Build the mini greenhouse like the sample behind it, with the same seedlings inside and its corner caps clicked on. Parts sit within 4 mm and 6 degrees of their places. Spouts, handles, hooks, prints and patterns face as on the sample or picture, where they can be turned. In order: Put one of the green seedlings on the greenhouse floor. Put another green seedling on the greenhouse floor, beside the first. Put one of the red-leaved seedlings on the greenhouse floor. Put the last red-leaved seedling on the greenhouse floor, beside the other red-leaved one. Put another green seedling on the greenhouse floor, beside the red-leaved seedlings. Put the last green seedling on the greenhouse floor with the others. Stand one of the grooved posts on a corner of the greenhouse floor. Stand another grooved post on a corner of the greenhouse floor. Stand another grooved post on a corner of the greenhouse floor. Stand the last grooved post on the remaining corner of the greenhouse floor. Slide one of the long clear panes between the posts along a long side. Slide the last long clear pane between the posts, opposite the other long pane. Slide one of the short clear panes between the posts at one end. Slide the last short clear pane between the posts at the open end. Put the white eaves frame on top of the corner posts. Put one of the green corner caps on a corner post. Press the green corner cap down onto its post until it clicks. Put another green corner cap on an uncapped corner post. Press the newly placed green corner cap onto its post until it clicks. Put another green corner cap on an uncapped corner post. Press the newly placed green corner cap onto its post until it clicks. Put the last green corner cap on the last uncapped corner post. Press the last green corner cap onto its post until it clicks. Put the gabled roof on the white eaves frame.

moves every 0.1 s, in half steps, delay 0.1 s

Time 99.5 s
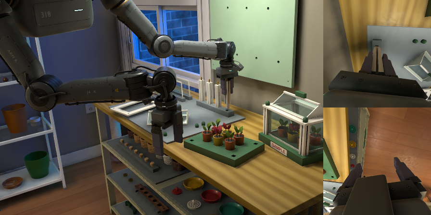C518 R498616503500600500441500419094e408566509 L571622667500600500408500461027e492557627

L488458412500492500500
L486472398499492503500
L485480396499492503500
L487482395498492501500
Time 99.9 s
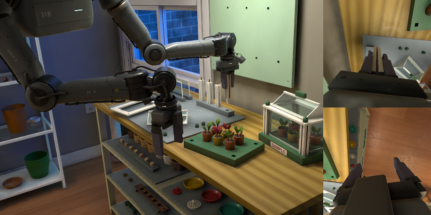C518 R498616503500600500441500419094e408566509 L569613647500600500410500456027e485562624

L486482393498492501500
L486484393500492500500e479512488
L487482395500492500500
L486482398498492501500
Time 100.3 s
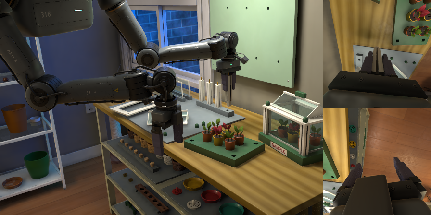C518 R498616503500600500441500419094e408565509 L566609624500600501413501451027e481564622

L488482397498492501500
L487482395500492500500
L487482395500492500500
L488482397498492501500
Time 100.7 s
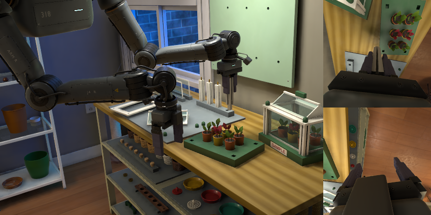C518 R498616503500600500441500419094e408565509 L563605600500600501416501445027e482564619

L488484397498492501500
L487488395500492500500
L486494393500492500500
L487502395498492501500
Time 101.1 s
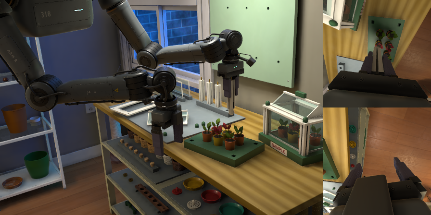C518 R498616503500600500441500419094e408565509 L560602577500600501420500440027e486563612

L487512395498492501500
L488530401499492498500
L489548414499494498500
L492570442500496500500
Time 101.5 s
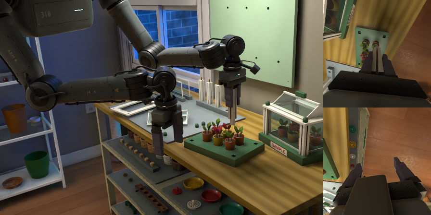C518 R498616503500600500441500419094e408565509 L557607555500600500424500435027e486561596

L497584466
L497578486
L499560498
L500532504
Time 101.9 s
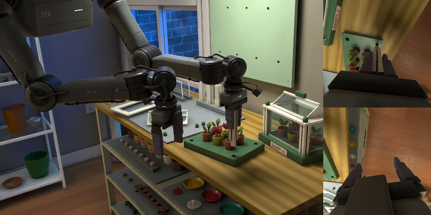C518 R498616503500600500441500419094e408565509 L556623548499600500425500434027e481560584

hold
L501500502
hold
hold
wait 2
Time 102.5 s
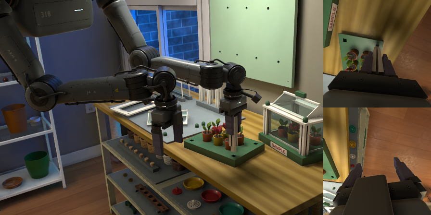C518 R498616503500600500441500419094e408565509 L556626548500600500424500434027e480561584

L501506497500506500500
L501514497500512500500
L500516496500512500500
L499518498500510500500
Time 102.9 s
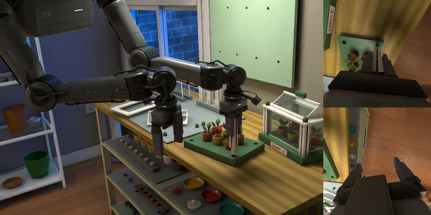C518 R498616503500600500441500419094e408565509 L556628547500600500420500440027e480560583

L497520499
L496522502
L495522503
L493524504
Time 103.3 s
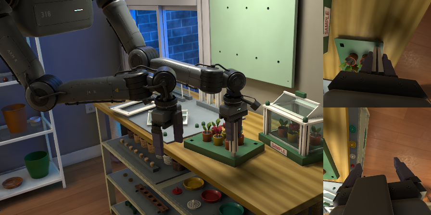C518 R498616503500600500441500419094e408565509 L556632547500600500419500441027e479560581

L493520504500500500500
hold
hold
hold
L495510503
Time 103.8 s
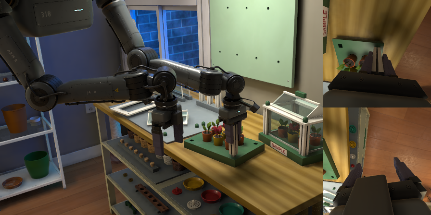C518 R498616503500600500441500419094e408565509 L556634548501600500419501441027e478561581

L496516502
L496520502
L496518502
L496512502
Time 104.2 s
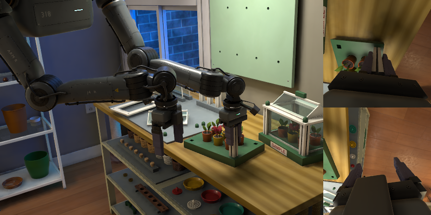C518 R498616503500600500441500419094e408565509 L556636547500600500419500441027e479560580

hold
L495512503
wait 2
L498506501
L500502500500500500514
L500500500
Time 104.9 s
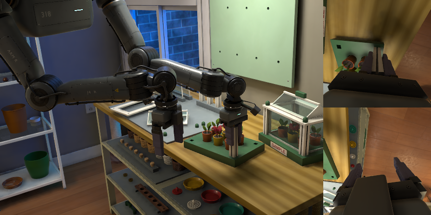C518 R498616503500600500441500419094e408566509 L556636547500600500419500441027e479560580

hold
hold
hold
hold
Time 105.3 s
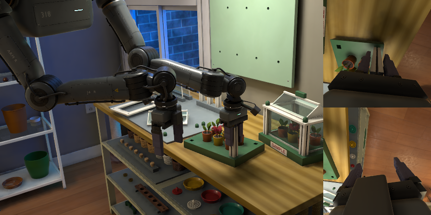C518 R498616503500600500441500419094e408565509 L556636547500600500419500441041e479560580

hold
hold
L503472501
L503440501
L503416501
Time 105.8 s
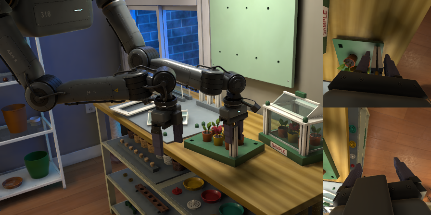C518 R498616503500600500441500419094e408565509 L556629548500600500419500441041e480560582

L499406503
L499414516
L501432535e521506565
L503456565
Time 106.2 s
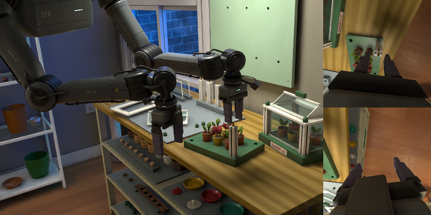C518 R498616503500600500441500419094e408565509 L557611551501600500419500441041e484562594

L503476592501502502500
L504490605
L505496606500502500500
L505500606
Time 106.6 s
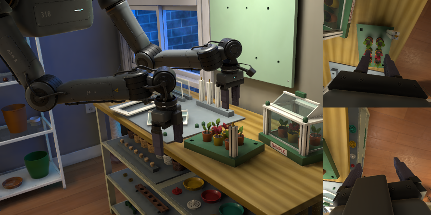C518 R498616503500600500441500419094e408565509 L557607573500600500418500443041e482564610

L507500606500502500500
L507500606
L505500606501502502500
L504500605
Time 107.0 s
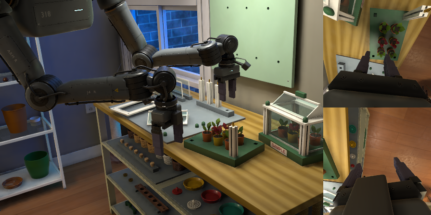C518 R498616503500600500441500419094e408565509 L558607597500600500417500444041e478566619

L507500606500502500500
L505500606
L504500605502502499500
L504500605502504499500
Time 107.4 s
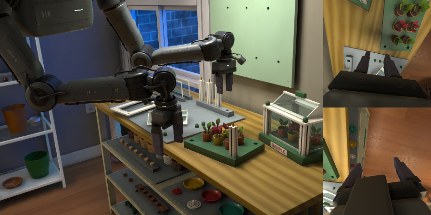C518 R498616503500600500441500419094e408565509 L560607621500600500416500445041e476566625

L506500604
L507500606
L507500606500502500500
L504500605
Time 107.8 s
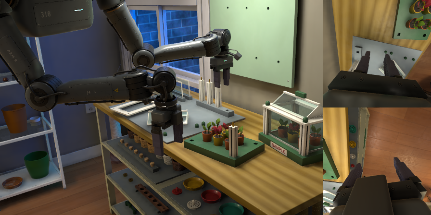C518 R498616503500600500441500419094e408565509 L561607644500600499415500447041e478565628

L504500605502502499500
L506498604
L506498604501502502500
L506504604
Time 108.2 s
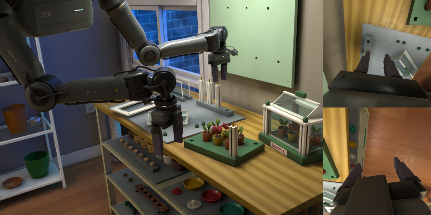C518 R498616503500600500441500419094e408565509 L562607668500600499415499448041e483561633

L505510598502502499500
L502522568
L501530539
L501522515
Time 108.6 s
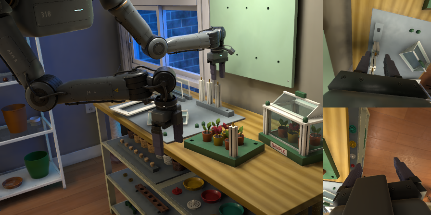C518 R498616503500600500441500419094e408565509 L562612683500600500414500449041e489556636

hold
hold
hold
hold
hold
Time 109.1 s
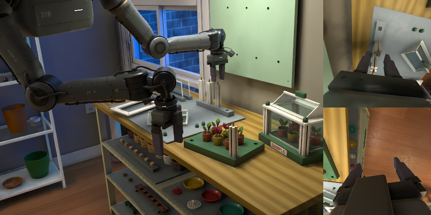C518 R498616503500600500441500419094e408565509 L562612684500600500414500449041e489556636

hold
L500528500500508500500
L502556499500516500500
L501576497500518500500
L500584500500518500500
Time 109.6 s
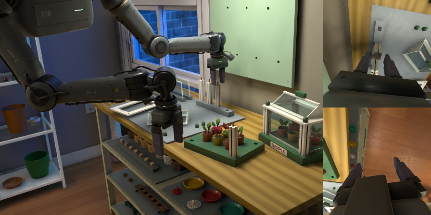C518 R498616503500600500441500419094e408565509 L563621684500600500410500456041e491556633

L500570500
L500546500
L503522501
L500508500
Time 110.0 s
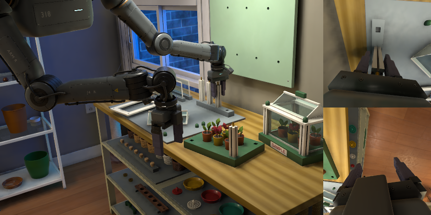C518 R498616503500600500441500419094e408565509 L563634684500600500408500461041e494554633

hold
L499500498500500500460
L500500500
hold
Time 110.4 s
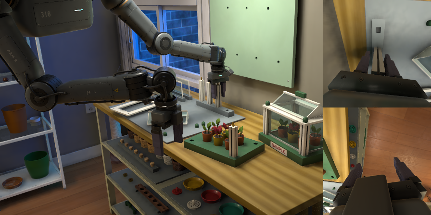C518 R498616503500600500441500419094e408565509 L563635684500600500408500461041e494554633

hold
hold
hold
hold
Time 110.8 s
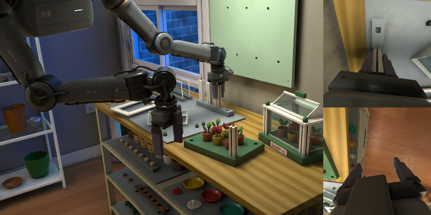C518 R498616503500600500441500419094e408565509 L563635684500600500408500461027e494554633

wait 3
L501500502
L502498504
hold
hold
L501470502
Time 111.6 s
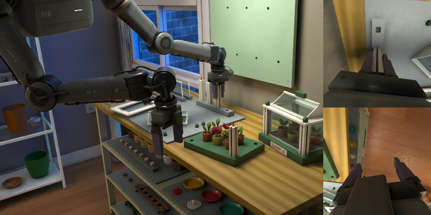C518 R498616503500600500441500419094e408565509 L563635684499600499408499461027e495553634

L502440499
L504430489
L507434470502498499500
L509454436500494500500
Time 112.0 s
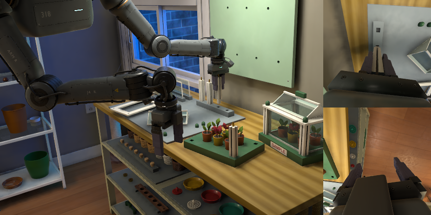C518 R498616503500600500441500419094e408565509 L564621681500600501408501460027e490557632

L514476406498492501500
L517494394498492501500
L517500394498492501500
L517502394498492501500
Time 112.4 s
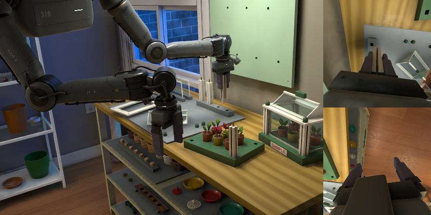C518 R498616503500600500441500419094e408565509 L567618659500600500411500455027e487560625

L517504394500492500500
L519504393500492500500
L519504393500492500500
L518502396500490500500
